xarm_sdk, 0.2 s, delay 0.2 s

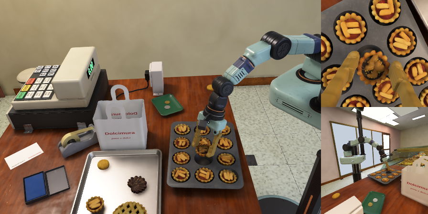R 149 461 78, -2 35 -94, 100 7 1, 50. Camera -350 971 795, 65 -45 -60, -61 -79 -6
arm.set_servo_cartesian([149.5, 460.7, 77.9, 179.6, -20.6, 94.0])
arm.set_gripper_position(425)

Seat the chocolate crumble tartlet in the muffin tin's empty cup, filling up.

arm.set_servo_cartesian([143.8, 465.4, 72.6, 180.0, -20.8, 95.5])
arm.set_gripper_position(416)
